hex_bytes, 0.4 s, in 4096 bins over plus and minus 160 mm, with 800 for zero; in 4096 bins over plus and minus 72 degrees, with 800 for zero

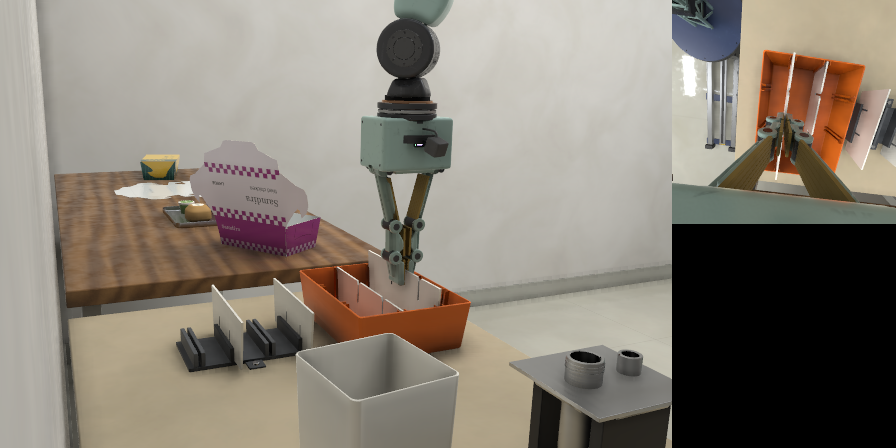R 108 300 1021, 0 100 0, -92 0 -39, 1. Camera 396, 0 22 98, 100 -1 0

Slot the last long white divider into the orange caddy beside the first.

7FE8058EC800800800FFF
